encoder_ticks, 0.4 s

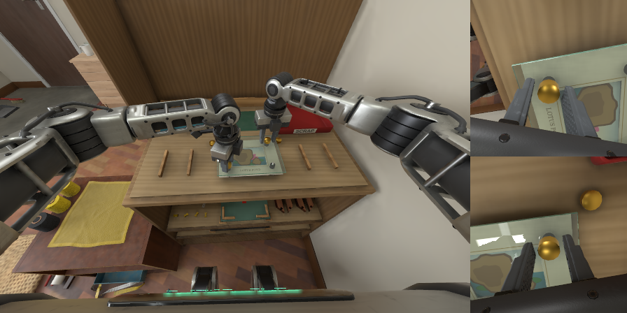R joints 74 22 -82 66 76 -85 36, 545 -134 849, 0 0 -100, 13 -99 0, 36. L joints 74 16 -88 89 -105 87 -38, 430 17 849, 0 0 -100, 93 -37 -1, 36. Torso joints 406. Base. Camera 116 -1 1274, 63 -1 -78, -2 -100 0
2891,2302,1113,2800,2912,1075,2454,36,2887,2231,1043,3062,848,3040,1611,36,406,0,0,2048

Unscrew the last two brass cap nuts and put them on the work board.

2867,2298,1157,2800,2877,1052,3088,36,2922,2235,997,3066,882,3002,979,36,406,0,0,2048
